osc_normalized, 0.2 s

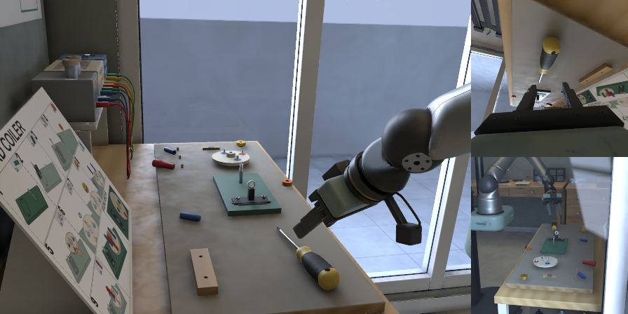R 440 -39 105, 26 -58 -77, 90 44 -2, 52. Base. Camera 702 558 429, -20 -92 -32, -98 20 3

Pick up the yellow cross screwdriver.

[0.000, 0.003, -0.001, -0.172, 0.384, 0.507, 0.06, 0.000, 0.000, 0.000]
